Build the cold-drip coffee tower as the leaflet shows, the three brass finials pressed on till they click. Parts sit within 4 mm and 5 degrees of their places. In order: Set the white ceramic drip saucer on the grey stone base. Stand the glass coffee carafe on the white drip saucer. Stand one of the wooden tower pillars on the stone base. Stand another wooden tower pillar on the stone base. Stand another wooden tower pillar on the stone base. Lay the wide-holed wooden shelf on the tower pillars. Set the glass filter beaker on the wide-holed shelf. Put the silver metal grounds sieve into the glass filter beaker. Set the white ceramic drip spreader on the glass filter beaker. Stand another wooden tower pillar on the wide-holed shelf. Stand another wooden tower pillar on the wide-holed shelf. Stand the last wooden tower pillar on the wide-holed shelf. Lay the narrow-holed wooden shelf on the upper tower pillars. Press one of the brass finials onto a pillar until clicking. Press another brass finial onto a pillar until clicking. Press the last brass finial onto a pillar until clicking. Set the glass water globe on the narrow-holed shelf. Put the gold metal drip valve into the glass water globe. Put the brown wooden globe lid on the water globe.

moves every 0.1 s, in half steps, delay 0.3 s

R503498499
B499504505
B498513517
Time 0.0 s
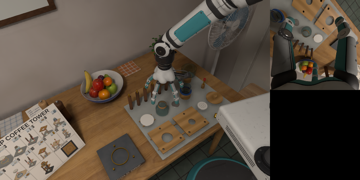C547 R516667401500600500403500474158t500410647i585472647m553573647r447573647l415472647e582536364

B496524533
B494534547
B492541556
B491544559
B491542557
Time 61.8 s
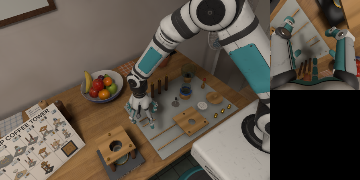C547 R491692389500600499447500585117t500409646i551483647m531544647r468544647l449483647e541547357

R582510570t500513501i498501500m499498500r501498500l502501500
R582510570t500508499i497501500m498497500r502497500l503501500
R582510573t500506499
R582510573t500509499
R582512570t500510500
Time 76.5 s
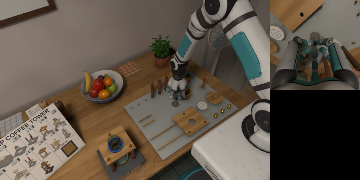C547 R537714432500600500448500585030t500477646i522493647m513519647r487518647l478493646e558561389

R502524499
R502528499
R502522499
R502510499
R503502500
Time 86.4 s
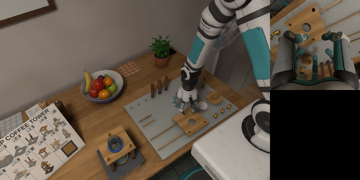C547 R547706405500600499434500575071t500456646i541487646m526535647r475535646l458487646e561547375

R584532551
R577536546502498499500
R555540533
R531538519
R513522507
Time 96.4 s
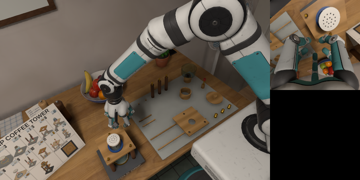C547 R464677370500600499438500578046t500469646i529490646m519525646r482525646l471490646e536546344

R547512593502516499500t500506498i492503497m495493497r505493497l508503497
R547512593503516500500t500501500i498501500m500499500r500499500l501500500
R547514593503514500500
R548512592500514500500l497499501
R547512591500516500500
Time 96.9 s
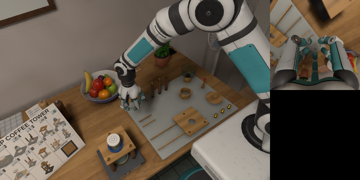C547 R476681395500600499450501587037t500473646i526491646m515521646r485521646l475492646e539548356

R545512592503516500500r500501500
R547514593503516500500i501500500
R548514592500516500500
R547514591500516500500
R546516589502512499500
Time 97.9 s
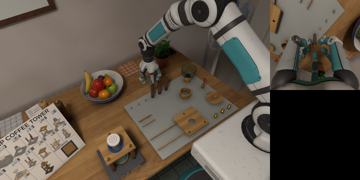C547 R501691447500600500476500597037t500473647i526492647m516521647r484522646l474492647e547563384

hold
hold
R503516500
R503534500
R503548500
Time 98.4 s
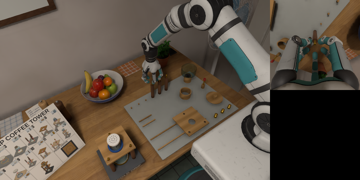C547 R502695450500600500476500597037t500473647i526492647m516521647r484522646l474492647e547566386

R502552499
R503544497
R503530497
R503514500
hold
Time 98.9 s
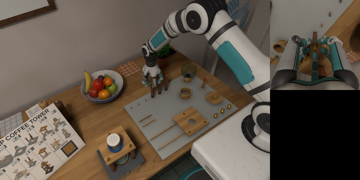C547 R502704450500600500476500597037t500473647i526492647m516521647r484522646l474492647e545572389

hold
Rt500502500i498500500m499499500r501499500l502501500
Rt500506500i495501500m497496500r503496500l505502500
Rt500509500i492502500m495493500r505493500l508503500
Rt500510500i490503500m493491500r506491500l510503500
Rt500511500i489504500m493490500r507491500l511503500
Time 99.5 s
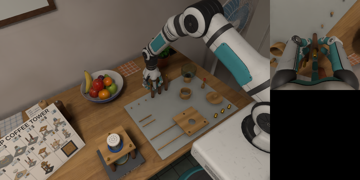C547 R502709450500600500476500597037t500474647i526492647m516521647r485522646l475492647e544574390

Rt500506500i494502500m496495500r503495500l506502500
Rt500504497i496502497m496495496r503496497l505502497
Rt500510493i487504491m491488490r508488491l513504491
Rt500515490i480506486m486482485r513482486l520506486
Rt500517490i478507486m485480484r514481485l522507485
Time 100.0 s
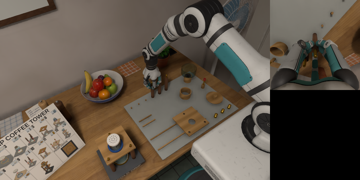C547 R502708450500600500476500597018t500484649i516495648m511514649r489515649l484495649e544574390

hold
Rl521508486
hold
R502494499
R500478497
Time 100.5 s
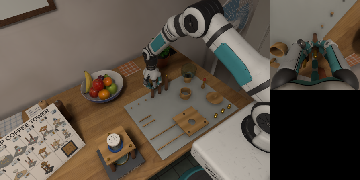C547 R502709450500600500476500597016t500485647i515495646m510513647r490513647l485495646e544574390

R499458493
R492440473
R481432451
R469436430
R465444418
R461450413
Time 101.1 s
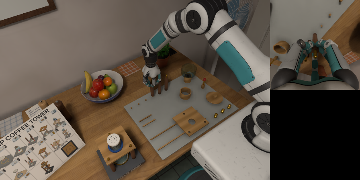C547 R501701447500600500476500597016t500485646i515495646m510513647r490513647l485495646e545568387

R460450412r515481485
R462450410
R463450412
R463452412
R463452412
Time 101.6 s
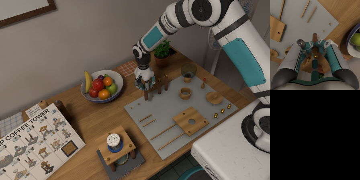C547 R491686426500600501476499597016t500485646i515495646m510513647r490513647l485495646e544554372

R462450410
R462450410
R461450413
R461452413
R462452410
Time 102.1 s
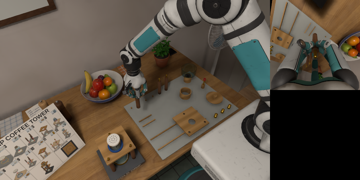C547 R480673402500600501476499597016t500485646i515495646m510513647r490513647l485495646e544544356

R462450410
R463450412
R462454410
R460466409
R458482406
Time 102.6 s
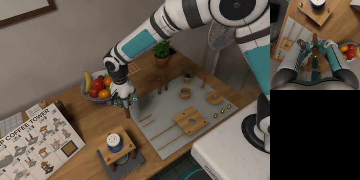C547 R469661377500600501476499597016t500485646i515495646m510513647r490513647l485495646e546539344

R458498403
R458510403i480507487r516482485l520509486
R459518404
R463522412
R474528436
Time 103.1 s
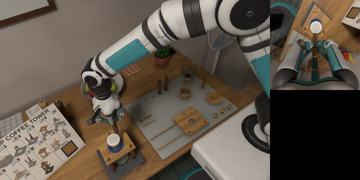C547 R457654352500600501476499597016t500485646i515495646m510513647r490513647l485495646e543539334

R486532463
R496522485
hold
hold
hold
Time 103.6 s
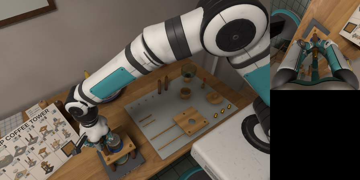C547 R449661333500600501476499597016t500485646i515495646m510513647r491514647l485496646e535544328

R502516499
R502534499
R502534499
R502524499
R503518500
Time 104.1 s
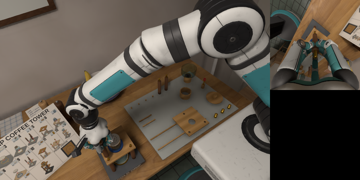C547 R448664332500600500476500597016t500485646i515495646m510513647r491514647l485496646e534545328

R504518499
R504518499
R502516499m484481485r515481485l520508487
R502508499
R503502500
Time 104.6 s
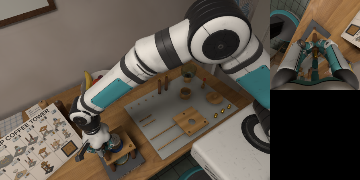C547 R448671332500600500476500597016t500485646i515495646m510513647r491514647l485496646e531548328

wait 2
Rt500512493i485506491m488485489r512485489l516506491
Rt500504498i495502497m496495497r504495497l506502497
Rt500499500i501500500m500501500r500501500l499500500
hold
Rt500499500m500500499r500501500
Ri501500500m500500499l499500500
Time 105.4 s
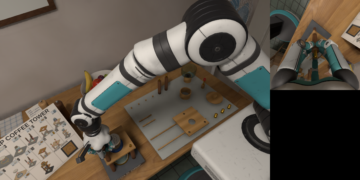C547 R448673332500600500476500597017t500485647i516495646m510514647r490514647l485495647e529549328

Rt500497499i502499499m502502499r498502499l498499499
Rt500494499i506498499m503505499r496504499l494498499
Rt500494500i505498500m503504500l495498500
Rt500497500m501502500r498502500
R504494499i501500501l499499501
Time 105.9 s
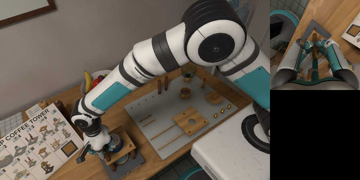C547 R448674332500600500476500597022t500482647i518494647m512516647r489516647l482495647e529549328

R504478499
R503458500t500497500i502500500m501502500r499502500l498499500
R505434506t500496501i503499500m502503501r498503501l497499500
R512424518l497499500
R529450549t500498500i502499500m501502500r499501500
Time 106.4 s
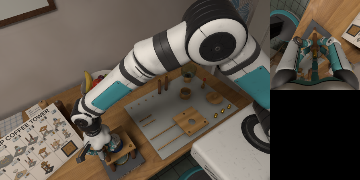C547 R448671332500600500476500597031t500477646i522493647m514519646r486519646l478493647e531547328

R544488577
R553514591
R551520592
R553522591
R553522591
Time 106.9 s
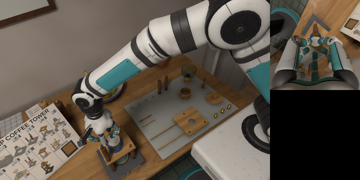C547 R455660344500600500476500597037t500473646i525492647m516522647r484521647l475492647e540541333

R553522591
R551522592
R553522591
R551522592
R553522591
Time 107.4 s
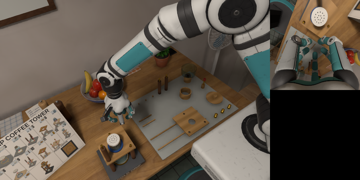C547 R468667370500600500476500597038t500473646i525492647m516522646r484521647l475492647e543540343

R553524591
R553522591
R551522592
R551522592
R553522591
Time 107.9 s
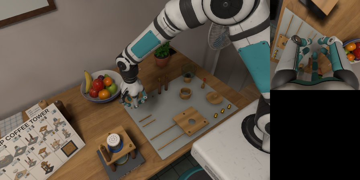C547 R480673393500600500476500597038t500473646i525492647m516522646r484521647l475492647e545542352

R553522591
R553522591
R551522592
R553522591
R553522591
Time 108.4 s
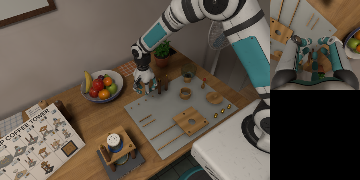C547 R493680418500600500476500597038t500473646i525492647m516522646r484521647l475492647e547547366

R553522591
R550526588
R548530582
R535534559
R521534532
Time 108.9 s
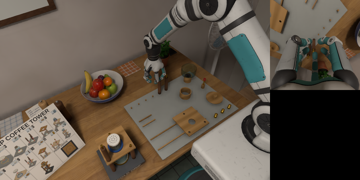C547 R507686443500600500476500597038t500473646i525492647m516522646r484521647l475492647e551556380

R509522511
hold
hold
hold
hold
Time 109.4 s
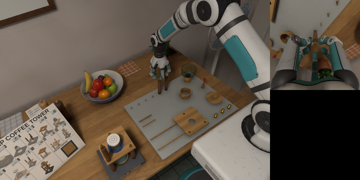C547 R514695457500600500476500597038t500473646i525492647m516522646r484521647l475492647e553565389

hold
R502516499
R502536499
R503550500
R503552500
R502544499
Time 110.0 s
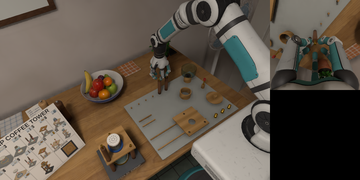C547 R514696457500600500476500597038t500473646i525492647m516522646r484521647l475492647e552566390

R502528499
R502512499
hold
hold
Rt500501500i498501500m499499500r501499500l502501500
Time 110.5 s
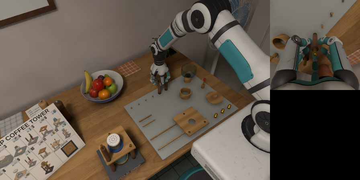C547 R514708457500600500476500597038t500473646i525492647m516522646r484521647l475492647e550574394

Rt500505500i495502500m497496500r503496500l505502500
Rt500508500i492503500m495493500r505493500l509503500
Rt500510500i490503500m494491500r506491500l511503500
Rt500511500i489503500m493490500r507491500l511504500
Rt500505500i494502500m497495500r503495500l506502499
Rt500502498i494502496m497496497r503496497l506502496
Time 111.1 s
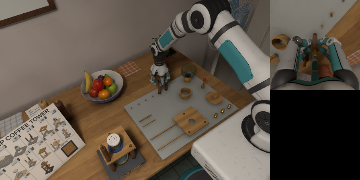C547 R514709457500600500476500597030t500477647i521493647m513519647r487518647l479493647e550574394

Rt500508494i486505490m492488490r509488490l515505490
Rt500514491i478507485m487482485r513482485l522507485
Rt500515490i477507484m487481485r514482485l523507484
Rt500515491m487482486r513483486
Rl522507485
